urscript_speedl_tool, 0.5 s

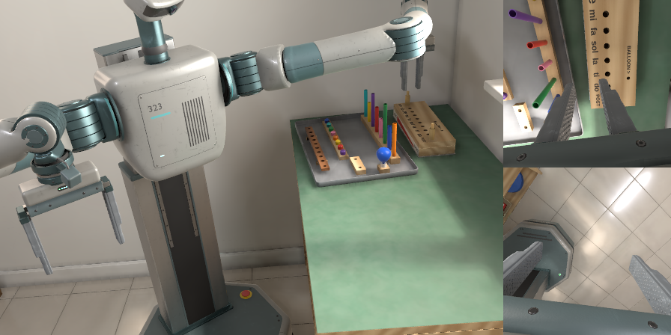R -384 547 747, 0 100 0, -85 0 -53, 128. L 473 616 1604, 0 100 1, 100 0 6, 36. Base. Camera 833, -6 48 88, 99 12 0

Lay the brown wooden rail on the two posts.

speedl(in_tool([-0.001, -0.005, -0.002, 0.00, 0.00, 0.00]), a=5) # right
rq_move(0) # right
speedl(in_tool([0.003, 0.003, 0.004, 0.00, 0.00, 0.00]), a=5) # left
rq_move(184) # left
set_base([-0.002, 0.001, -0.002])
